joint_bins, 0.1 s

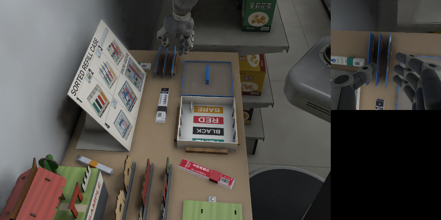R joints -2 44 3 103 147 -22 8, 688 6 119, 31 -14 -94, -78 -60 -17, 37, tips 0 -31 176, 30 29 178, 0 29 178, -30 29 178. Torso joints 852. Base. Camera -67 861 894, 49 -50 -71, -75 -66 -4

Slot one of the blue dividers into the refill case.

137 133 138 121 128 116 128 25 128 129 128 128 127 128 128 127 128 128 127 128 128 128 128 128
